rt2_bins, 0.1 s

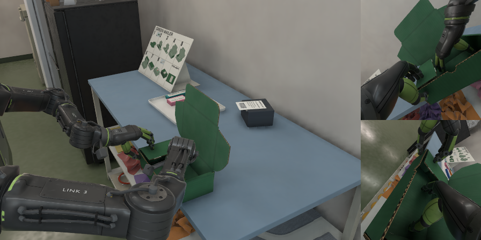R 546 -21 775, 25 -1 -97, 9 100 2, 96, tips 15 -12 122, 21 104 124, 4 107 125, -12 106 122, -28 103 103. L 477 104 836, 50 3 -86, -86 2 -50, 40, tips 14 -18 124, 21 -73 125, 4 -75 125, -13 -76 122, -28 -78 109. Base. Camera 190 -745 1437, 39 78 -48, 88 -47 -3

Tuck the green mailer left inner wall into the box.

0 128 128 128 128 128 128 23 128 128 128 128 128 128 128 128 128 128 128 128 128 128 128 128 128 128 133 135 116 155 128 128 128 128 128 128 128 128 128 128 128 128 128 128 128 128 128 128
